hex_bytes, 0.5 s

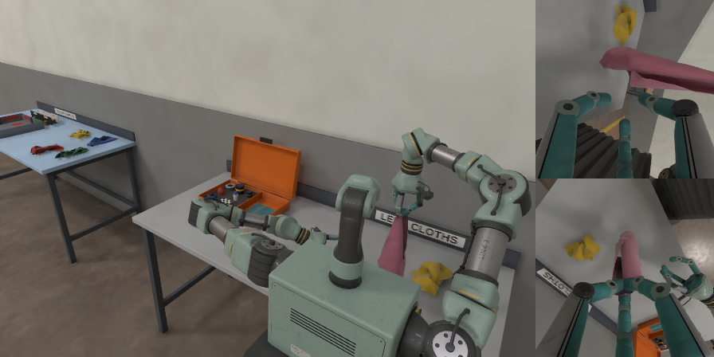R 432 585 981, 2 100 7, -97 0 23, 0, tips 0 -8 144, 6 1 144, -7 4 144. L 272 784 997, 89 41 -21, 46 -76 46, 43, tips 0 30 146, 26 -15 145, -25 -15 145. Base. Camera 966, 0 43 90, 100 -1 0

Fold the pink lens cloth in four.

7FD8027FD80A7FD4EAFFF80080080080080080080080080081D8518FD7ED7B1857A6780082B8128307E58177D37E1817800800800
